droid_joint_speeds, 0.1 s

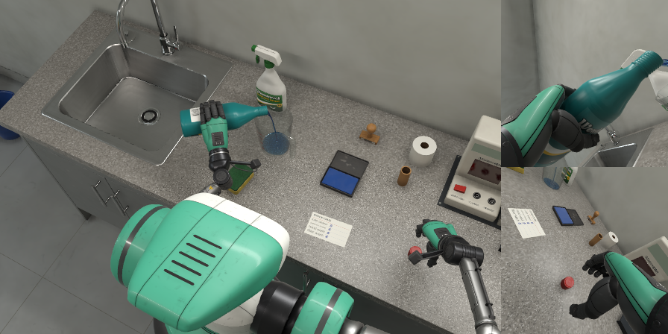R joints -6 101 -12 115 105 -33 -20, 416 -341 128, -1 0 -100, 82 57 -1, 71, tips 15 4 124, 21 90 126, 4 89 125, -12 90 122, -28 91 108. L joints -1 27 -14 111 -74 -58 79, 526 363 189, 69 61 -38, -36 -16 -92, 55, tips 18 -10 124, 20 -81 125, 4 -80 125, -13 -82 121, -28 -90 109. Torso joints 383. Camera -247 -284 1464, 43 31 -85, 47 -88 -8

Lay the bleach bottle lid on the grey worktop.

[0.00, 0.00, 0.01, 0.00, 0.00, 0.00, 0.00, 0.27, 0.000, 0.000, 0.000, 0.000, 0.000, 0.000, 0.000, 0.000, 0.000, 0.000, 0.000, 0.000, 0.000, 0.000, 0.000, 0.01, 0.06, 0.00, 0.05, 0.03, 0.02, -0.20, 0.58, 0.000, 0.000, 0.000, 0.000, 0.000, 0.000, 0.000, 0.000, 0.000, 0.000, 0.000, 0.000, 0.000, 0.000, 0.000, 0.000]
